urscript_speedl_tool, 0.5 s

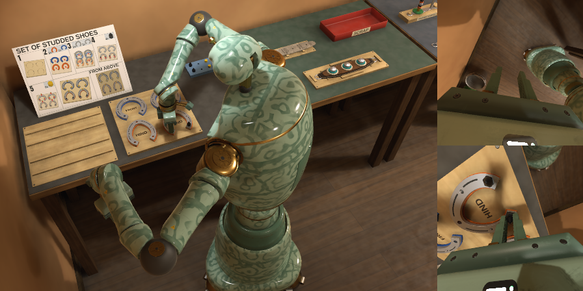R -209 1267 1154, -1 100 0, 17 0 -99, 14. L -328 1178 692, 0 100 0, 70 -1 71, 35. Base. Camera 1303, -1 77 64, 100 1 0

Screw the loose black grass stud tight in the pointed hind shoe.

speedl(in_tool([0.001, -0.001, -0.001, 0.00, 0.01, 0.62]), a=5) # right
rq_move(237) # right
speedl(in_tool([0.000, 0.000, 0.000, 0.00, 0.00, 0.00]), a=5) # left
rq_move(174) # left
set_base([0.000, 0.000, 0.000])
